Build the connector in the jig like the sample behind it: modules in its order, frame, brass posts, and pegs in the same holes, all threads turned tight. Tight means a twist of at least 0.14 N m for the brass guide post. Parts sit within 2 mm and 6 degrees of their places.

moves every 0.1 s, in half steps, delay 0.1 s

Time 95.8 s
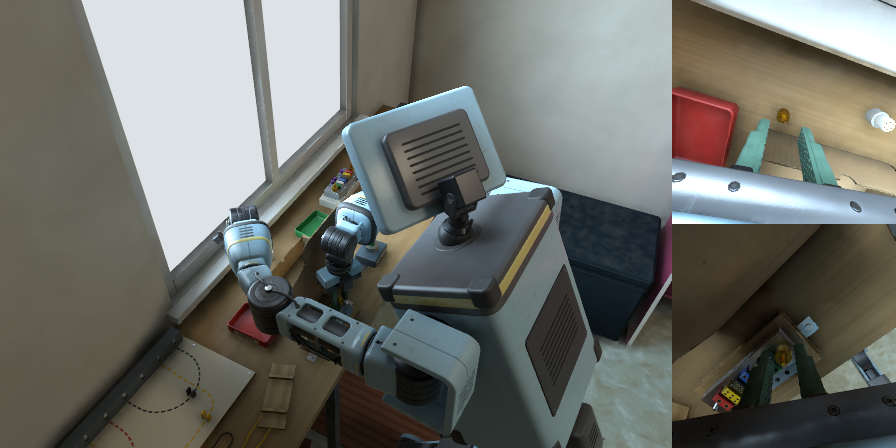C541 R501776481500600501578499563024e545722544 L440773501500600500539500592034e466715429

R500500500500400500500e499486502
R500500500500402500500
R498498499500402500500
R500500500500402500500
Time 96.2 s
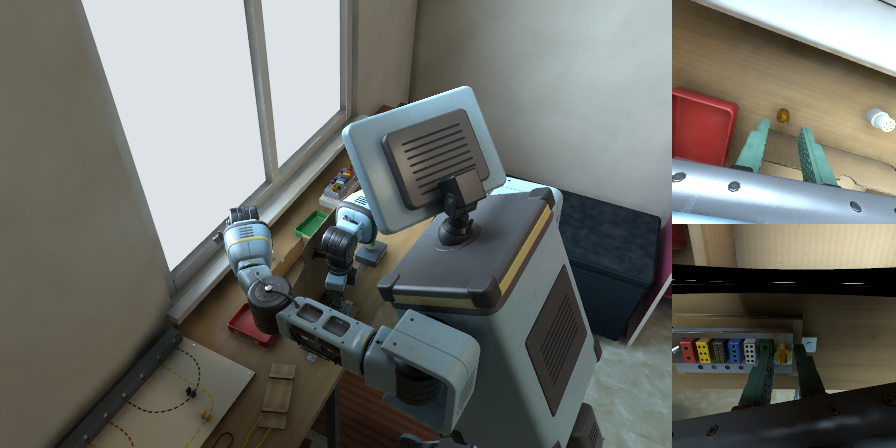C541 R501776481499600500514500599024e545720545 L440773501500600500539500592034e466715429

R500500500500400500500e499486502
R500500500501400498500
R500498500501402498500
R500500500500402500500
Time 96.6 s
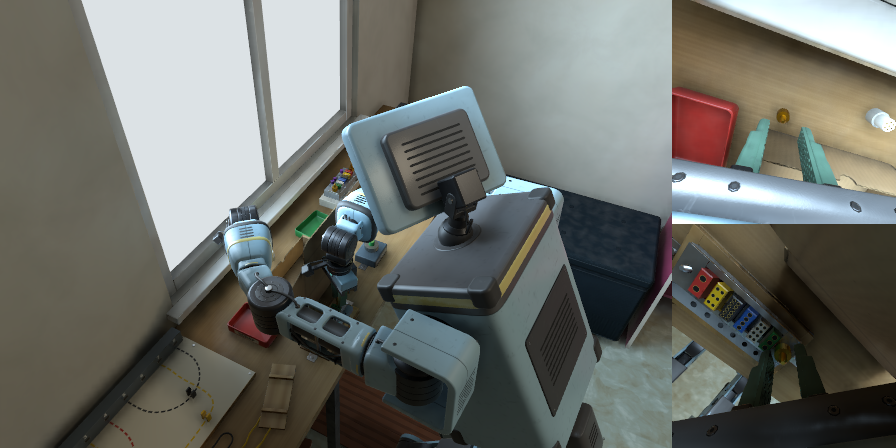C541 R501776481500600500443500582024e545718545 L440773501501600500539500592034e466716429

R500500500500400500500
R500500500500408500500e498488499
R500500500500442500500
hold
